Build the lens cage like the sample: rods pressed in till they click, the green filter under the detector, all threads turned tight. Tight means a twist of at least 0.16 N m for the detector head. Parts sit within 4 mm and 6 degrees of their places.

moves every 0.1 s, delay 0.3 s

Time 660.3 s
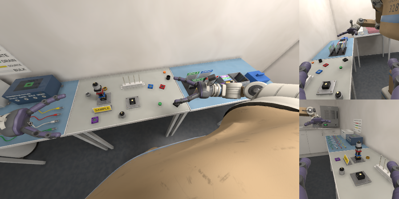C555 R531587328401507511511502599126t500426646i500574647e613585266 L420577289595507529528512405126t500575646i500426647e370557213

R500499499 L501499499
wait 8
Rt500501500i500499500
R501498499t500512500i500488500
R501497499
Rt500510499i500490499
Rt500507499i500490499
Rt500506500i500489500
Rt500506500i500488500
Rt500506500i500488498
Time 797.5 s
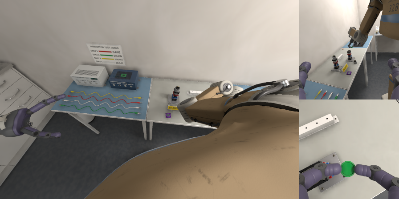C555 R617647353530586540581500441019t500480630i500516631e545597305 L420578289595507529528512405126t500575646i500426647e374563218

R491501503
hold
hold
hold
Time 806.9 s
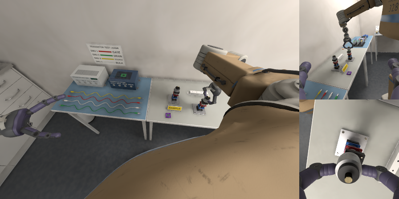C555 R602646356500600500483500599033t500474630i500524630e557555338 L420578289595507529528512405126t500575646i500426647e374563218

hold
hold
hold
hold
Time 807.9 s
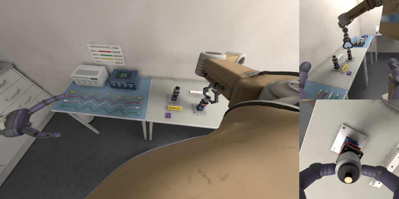C555 R604647357500600500468500595033t500474630i500524630e560560336 L420578289595507529528512405126t500575646i500426647e374563218

R500501499
R500502499
R500503499
R500503499
R500503498
R500504498
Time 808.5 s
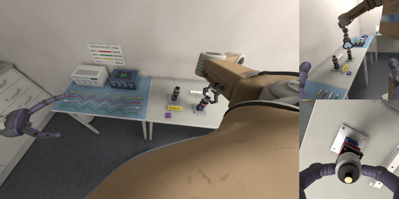C555 R604648357500600500468500595033t500474630i500524630e560561336 L420578289595507529528512405126t500575646i500426647e374563218

R500504499
R500503499
R500498498
hold
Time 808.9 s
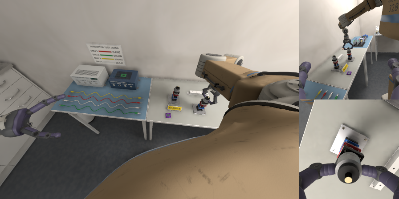C555 R604650357500600500468500595033t500474630i500524630e560562336 L420578289595507529528512405126t500575646i500426647e374563218

hold
R500498499
hold
hold
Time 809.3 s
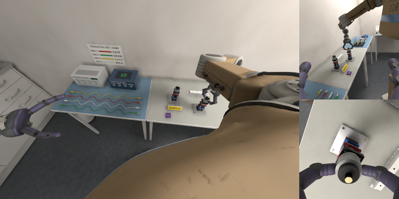C555 R604650357500600500468500595033t500474629i500524630e560562336 L420578289595507529528512405126t500575646i500426647e374563218

R500498498500501500500
R500499498500505500500
R500499499500515500500
R500499499500532500500
R500499499501546500500
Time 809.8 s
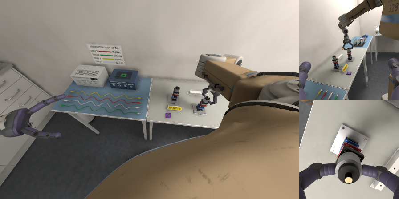C555 R604650357500600500469500595033t500474630i500524630e560562336 L420578289595507529528512405126t500575646i500426647e374563218

R500499499501551500500
R500499499500552500500
R500499499500552500500
R500499499500551500500
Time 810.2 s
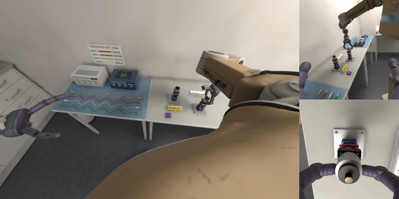C555 R604650358500600500522500598033t500474629i500524630e561560337 L420578289595507529528512405126t500575646i500426647e374563218

R500499499500553500500
R500499499500551500500
R500499499500552499500
R500499499500552499500
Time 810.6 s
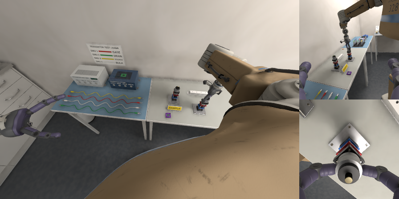C555 R604650358500600500585500553033t500474629i500524630e562555338 L420578289595507529528512405126t500575646i500426647e374563218

R500499499500551500500
R500499499500552500500
R500499499500551500500
R500499499500552499500
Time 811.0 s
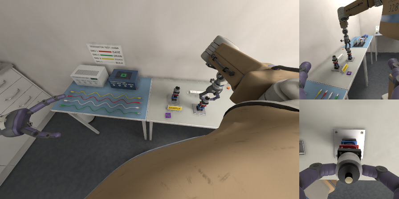C555 R604650358500600500597500478033t500474629i500524630e564550339 L420578289595507529528512405126t500575646i500426647e374563218

R500499498500553499500
R500499498500552500500
R500500499500551500500
R500500498500551500500
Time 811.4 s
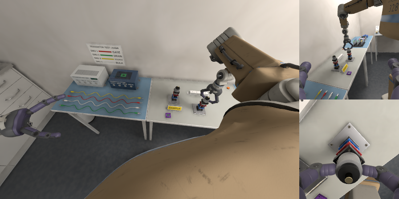C555 R604650357500600500552500415033t500474629i500524630e567544340 L420578289595507529528512405126t500575646i500426647e374563218

R500499498500552500500
R500499499500551500500
R500499498500552500500
R500499498500551500500
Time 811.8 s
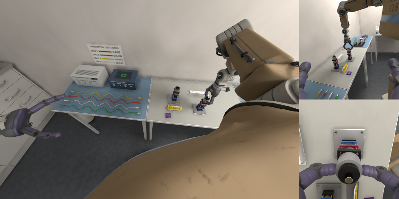C555 R604650357500600500477500403033t500474629i500524630e572539340 L420578289595507529528512405126t500575646i500426647e374563218

R500499498499552500500
R499499498499551500500
R499498499500551500500
R499498499500552500500
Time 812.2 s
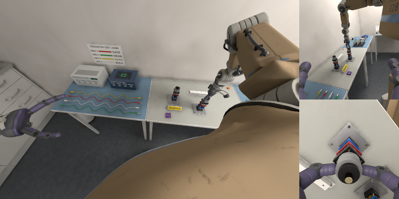C555 R604650357500600500415500448033t500474629i500524630e577534339 L420578289595507529528512405126t500575646i500426647e374563218

R499499499500552500500
R499499498500543500500
R499499498500523500500
R499499498500507500500
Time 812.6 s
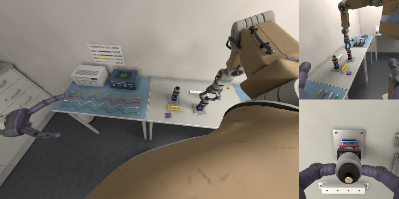C555 R604650357500600500403500523033t500474629i500524630e579533338 L419578289595507529528512405126t500575646i500426647e373563218

hold
hold
R500498498500500500500
hold
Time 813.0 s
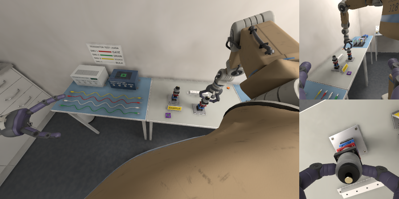C555 R604650357500600500415500552033t500474629i500524630e578533338 L419578289595507529528512405126t500575646i500426647e373563218

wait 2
R499499498500499500500t500507497i500490497
R499499498500498500500t500502499i500497499
R499499499501495500500t500499500i500501500e492505503
R500499499501490500500t500497500i500503500
R500499499500474500500t500494501i500505500e481516504
R500499498500456500500t500493501i500507500e472526505
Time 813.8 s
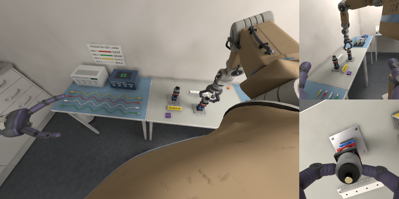C555 R604650357500600499414500551034t500474629i500524630e578533338 L420578289595507529528512405126t500575646i500426647e373563218

R499498498500448500500t500496500
R500498499500447501500i500503500
R501498499500447501500
R501499498501448500500
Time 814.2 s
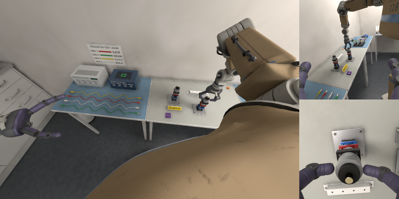C555 R604651357500600500401500515045t500468630i500529630e570540340 L419578289595507529528512405126t500575646i500426647e373563218

R500499498501447500500
R500498499500446500500
R500498499500448500500
R500499499500447500500
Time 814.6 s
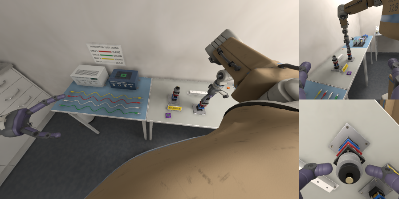C555 R604651357500600500421500439049t500467630i500532630e566546340 L420578289595507529528512405126t500575646i500426647e373563218

R500499499500448500500
R500498499500448501500e499508498
R500498499500448501500
R501498499501447500500
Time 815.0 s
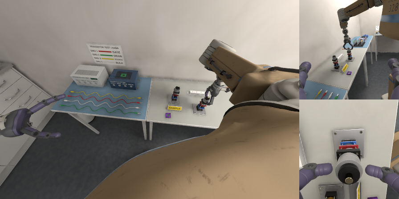C555 R604651357500600499491499400049t500467630i500532630e563553338 L420578289595507529528512405126t500575646i500426647e374563218

R500499499501447500500e498507498
R500499498500448500500e502499501
R500498499500447500500
R500498499500448500500e500501500
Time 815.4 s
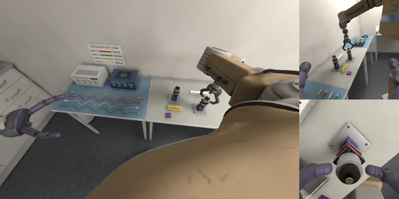C555 R604650357500600500565500424049t500467630i500532630e561558337 L420578289595507529528512405126t500575646i500426647e374563218

R499499499500446501500e500498500
R500498498500447501500e502497501
R500498498500448500500e500498501
R500498499500447500500e498502499
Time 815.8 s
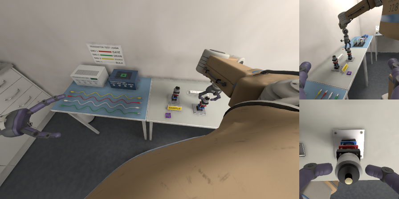C555 R604651358500600500600500494049t500467630i500532630e561558337 L420578289595507529528512405126t500575646i500426647e374563218

R499498499500447500500e499501500
R499499499500450500500e500498501
R499499499500470500500
R500498498
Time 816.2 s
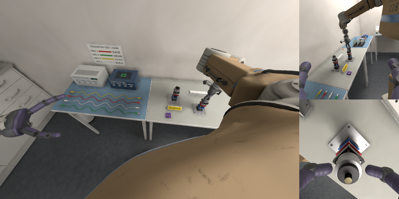C555 R604650357500600499566500575049t500467630i500532630e561558337 L420578289595507529528512405126t500575646i500426647e374563218

hold
R500498498500500501500
hold
hold
